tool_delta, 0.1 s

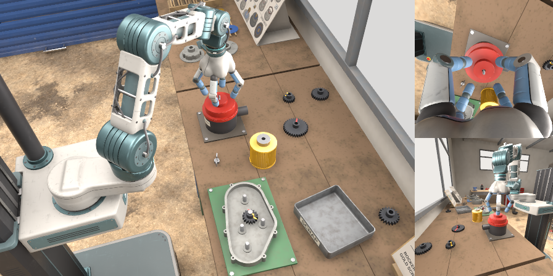R -27 874 991, 0 100 -1, 97 0 -24, 73, tips 0 -46 157, 46 0 158, 0 46 157, -46 0 157. Camera 1024, -6 74 67, 100 7 0

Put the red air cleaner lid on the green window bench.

R500500520500501500494t500503500i493500499m500494499r506500499
